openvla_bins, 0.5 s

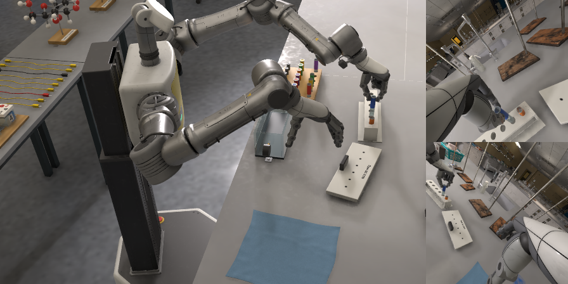R 259 -7 1408, 9 78 61, 100 -8 -5, 104, tips 9 -10 133, 25 112 135, 7 113 135, -11 113 131. L 540 -150 1813, 9 78 61, -95 -11 28, 3, tips 16 -37 134, 17 -64 135, 7 -48 68, -11 -47 60. Base. Camera 1184, -9 -78 -61

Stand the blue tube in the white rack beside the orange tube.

128 128 128 128 128 128 255 128 128 128 128 128 128 128 128 128 128 128 128 129 134 132 128 128 128 0 128 128 128 128 128 128 128 128 128 128 128 128 128 128 128
